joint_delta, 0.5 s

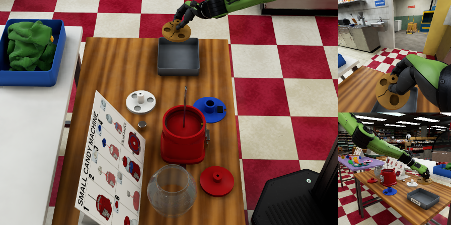R joints -7 48 69 -46 128, 411 -651 201, 56 -13 -82, -22 -98 0, 21, tips 15 27 124, 24 62 126, 6 63 125, -10 43 55. Torso joints 894. Base. Camera 928 707 1406, -21 -60 -77, -94 33 1

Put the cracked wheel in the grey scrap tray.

R498500504497501485t500515496i498492497m501494498r500500500 T445
